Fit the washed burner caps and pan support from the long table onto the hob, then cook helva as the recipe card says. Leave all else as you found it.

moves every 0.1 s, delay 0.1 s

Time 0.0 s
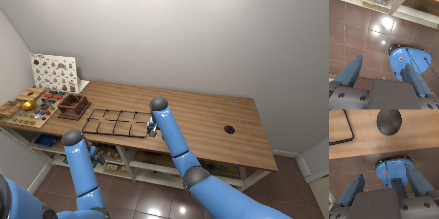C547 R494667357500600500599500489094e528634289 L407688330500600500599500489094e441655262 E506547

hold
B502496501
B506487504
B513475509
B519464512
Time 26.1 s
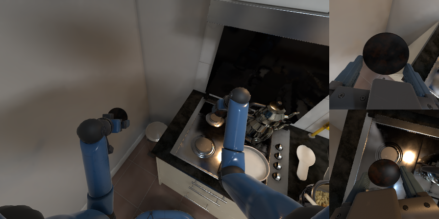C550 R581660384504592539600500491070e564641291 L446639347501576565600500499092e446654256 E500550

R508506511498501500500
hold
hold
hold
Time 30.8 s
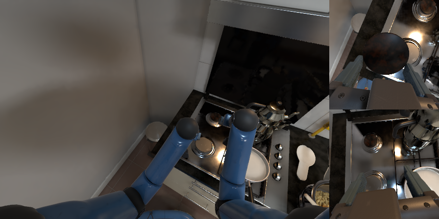C550 R583644345524583550591499458086e558653260 L532657341512590541595502468092e476645271 E500550

R544490476507504498500 L549509497496506500500
R543490477506504497500 L547509497496506500500
R528493485504503498500 L531506498
R510497494 L511501499
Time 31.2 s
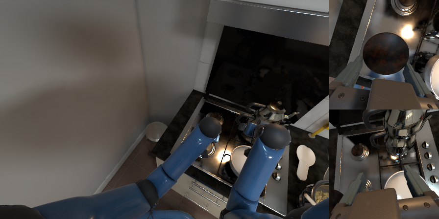C550 R602640335530577556588500453086e559654254 L552662340514593535592501460092e486639275 E500550

hold
hold
hold
L500500500
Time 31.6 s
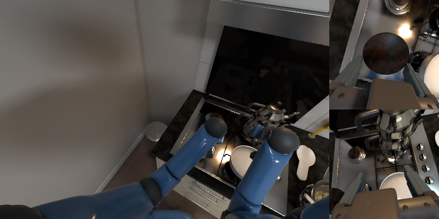C550 R603640334530577557588500453086e560654254 L554662340515593535592500460092e487639275 E500550

L501505500497500501500
L501519500491501504500
L500530501486501506500
L500534502484500507500
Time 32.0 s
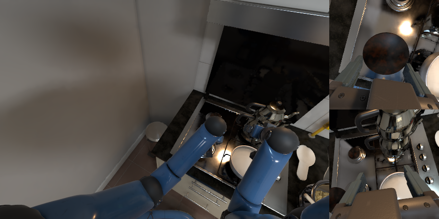C550 R603640334530577557588500453086e560654254 L553668340511596526591500459092e488636279 E500550

L500533501484500507500
L501531500486500506500
L500529500489500504500
L500524499494500502500
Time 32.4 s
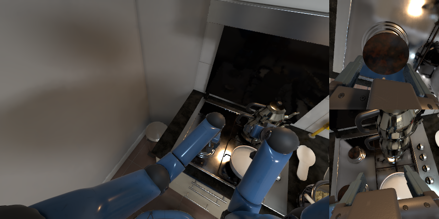C550 R603640334530577557588500453086e560654253 L554684340501600501591500460092e494628286 E500550

L500519499
L500513499500500500500
L499508500
L500503500
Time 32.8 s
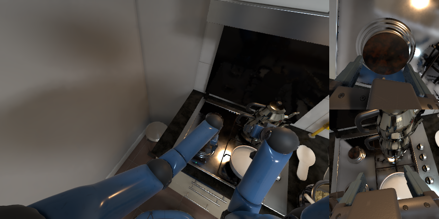C550 R603640334530577557588500453086e560654254 L554691341500600500592500460092e495627287 E500550

hold
hold
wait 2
L499500500500500500510
hold
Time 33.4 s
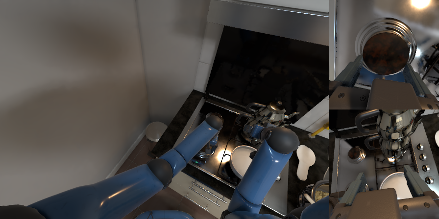C550 R603640334530577557588500453086e560654254 L554691340500600500592500460092e494627287 E500550

hold
hold
hold
hold
R500500500 L498499496
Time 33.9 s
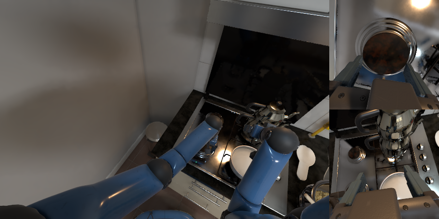C550 R603640334530577557588500453086e560654254 L554691341500600500592500460094e494627287 E500550

L497495492501500500500
L495482489505500498500
L492469489509500496500
L481467491511499496500
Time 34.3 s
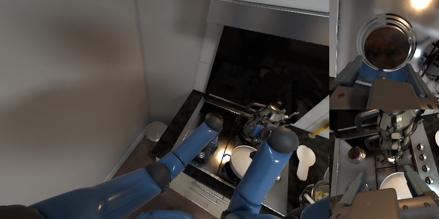C550 R603640334530577557588500453086e559654253 L552686337502600505591500460094e489635280 E500550

L469470496510497497500
L459476501509495498500
L454480505508495498500
L451483506507495499500
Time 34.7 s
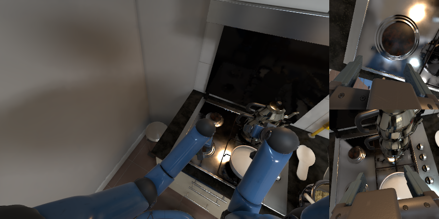C550 R603640334530577557588500453086e560654254 L538674336507598520593501464094e477644273 E500550

L450483507507494499500
L450482506507494499500
L450482506507494499500
L450482506508494499500
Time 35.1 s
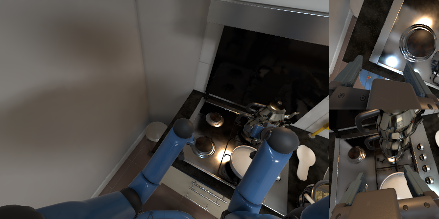C550 R603640334530577557588500453086e560654254 L516666339507595531596502472094e466650267 E500550

L451482506508495499500
L451482506507495500500
L450483506507494500500
L450483506508494499500
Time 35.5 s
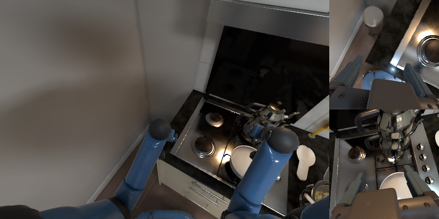C550 R603640334530577557588500453086e560654254 L495658341506591542598503480094e457653261 E500550

L451482506508495499500
L451481505507495499500
L451482505507494499500
L451482506507494499500
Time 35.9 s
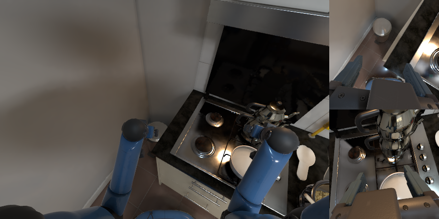C550 R603640334530577557588500453086e560654254 L473650344505585552599502488094e450654257 E500550

L451482506508494499500
L451482506508494499500
L452482505507495499500
L468487503505496499500
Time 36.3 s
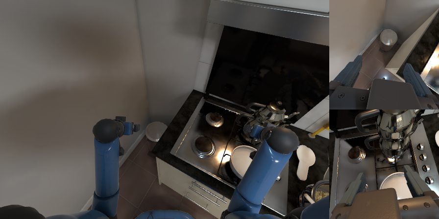C550 R603640334530577557588500453086e560654254 L451642346502579562600500497094e446654256 E500550

L488495501502498500500
L499500500
hold
hold
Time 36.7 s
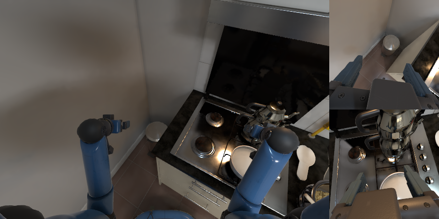C550 R603640334530577557588500453086e560654254 L446640347501577564600500499094e446654256 E500550

hold
R499498500 L500498500
R500492500e500493500 L500493500e500493500
R500484500e499484499 L500485500e500484499
